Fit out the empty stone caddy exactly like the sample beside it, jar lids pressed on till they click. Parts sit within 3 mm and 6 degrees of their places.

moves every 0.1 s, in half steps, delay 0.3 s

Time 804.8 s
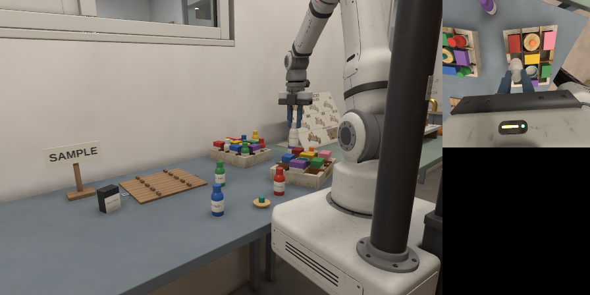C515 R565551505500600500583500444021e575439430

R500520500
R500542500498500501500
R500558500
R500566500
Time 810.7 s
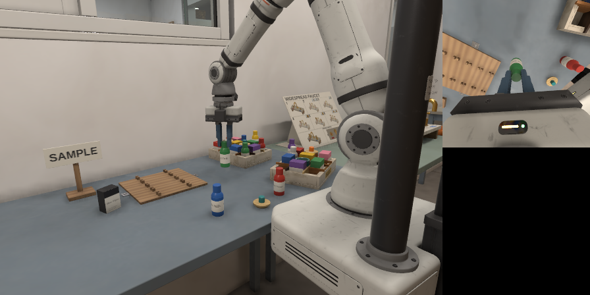C515 R502556475499600500595501468021e555440424

R605492519
R606500520
R606502520
R597502518
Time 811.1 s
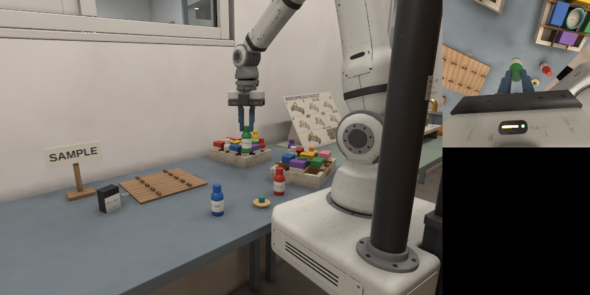C515 R524546479499600500595501468021e570436415

R582502516
R550512509
R521520504
R505516501
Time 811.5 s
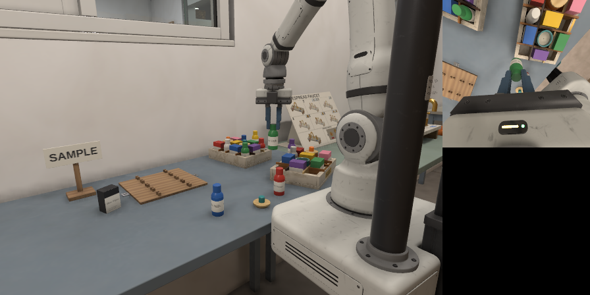C515 R546546483499600500595501468021e575435412

hold
hold
R500500500
R500504500
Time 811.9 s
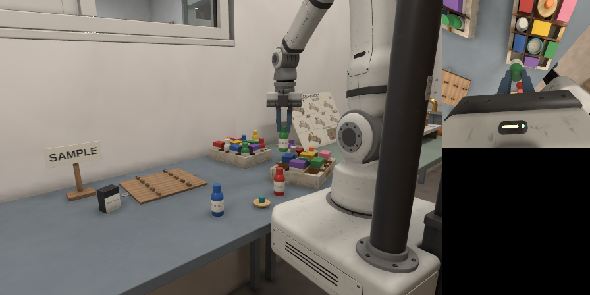C515 R551549484500600500595500468021e575435414

R500522500
R498542501
R498558501
R500566500
